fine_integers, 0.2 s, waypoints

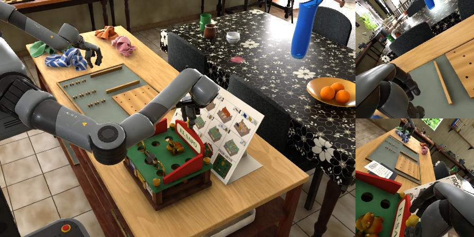R 589 -336 223, 0 3 -100, 35 94 3, 27, tips 17 25 123, 25 68 125, 6 69 124, -13 40 66. L 540 391 175, 0 0 -100, -96 -26 -1, 21, tips 17 -28 124, 25 -66 124, 6 -66 125, -13 -41 66. Base. Camera -54 -1170 983, 47 66 -58, 81 -58 -1
58914,-33601,22275,-5561,-30825,-459,2704,1664,2495,12333,2546,6836,12483,560,6862,12447,-1310,4002,6582,54011,39107,17520,-24928,19027,-14,2094,1672,-2814,12353,2520,-6553,12438,560,-6563,12481,-1315,-4058,6622,0,0,0

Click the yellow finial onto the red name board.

58870,-33697,23258,-5562,-30862,-273,2696,1668,2439,12335,2507,6829,12479,560,6814,12441,-1332,4005,6607,54007,39127,17509,-24930,19028,-16,2068,1684,-2771,12354,2558,-6492,12442,560,-6570,12478,-1325,-4056,6632,4,-1,-1
